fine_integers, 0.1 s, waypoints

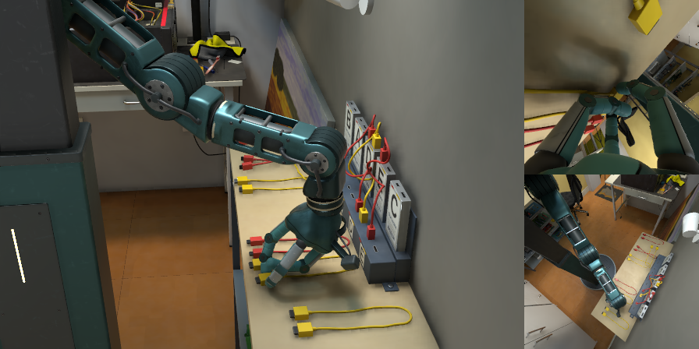R -151 -400 9, -4 57 -82, -6 82 57, 21, tips 0 22 125, 15 8 150, -16 9 151. Base. Camera -1023 -284 688, 87 -10 -48, -11 -99 0
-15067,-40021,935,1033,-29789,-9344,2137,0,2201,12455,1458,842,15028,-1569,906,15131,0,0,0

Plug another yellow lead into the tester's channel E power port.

-15072,-40035,1322,1025,-29786,-9329,725,0,2174,12387,-655,-337,13646,603,-378,13798,2,0,11
